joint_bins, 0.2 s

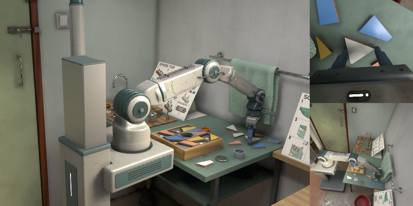R joints 7 70 -5 51 5 59 -123, 742 -102 25, 0 0 -100, -93 -37 0, 68. Torso joints 507. Base. Camera -771 -1030 717, 65 70 -29, 74 -67 3

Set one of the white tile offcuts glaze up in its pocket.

122 115 123 149 134 120 156 150 128 128 128 128
